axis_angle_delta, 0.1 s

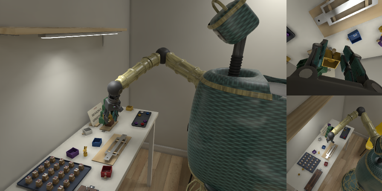R 697 -90 166, 26 -17 -95, 57 82 1, 47. Base. Camera 107 846 722, 35 -87 -34, -92 -38 3

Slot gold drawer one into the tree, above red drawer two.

position: -1.1 -3.2 1.0; rotation: -0.05 0.03 1.00 7.5; gripper: 4.3
base: 0.0 0.0 0.0
